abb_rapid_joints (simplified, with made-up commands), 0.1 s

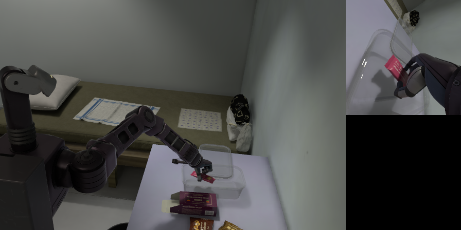R joints 96 12 138 73 131 18 64, 527 -507 814, -12 -31 -94, 92 -38 1, 19, tips 14 17 91, 14 60 92, 5 37 57, -8 35 51, -18 34 45. Torso joints 637. Camera -603 -435 1695, 89 7 -46, 11 -99 6
MoveAbsJ [96.2,12.3,138.3,73.3,130.5,18.3,63.9], v10, fine, tool0;
g_MoveTo 19.2;
Set_thumb [13.9,16.8,90.9];
Set_index [14.2,60.4,91.9];
Set_middle [5.1,36.8,56.9];
Set_ring [-8.2,34.7,51.0];
Set_little [-18.2,34.3,45.5];
Set_torso [636.6];

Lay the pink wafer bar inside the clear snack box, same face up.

MoveAbsJ [87.4,12.3,136.8,66.5,134.4,18.9,66.9], v400, fine, tool0;
g_MoveTo 16.2;
Set_thumb [13.7,18.5,89.7];
Set_index [13.8,57.7,91.1];
Set_middle [5.2,36.8,56.5];
Set_ring [-8.3,34.7,50.6];
Set_little [-17.9,34.4,45.5];
Set_torso [638.4];
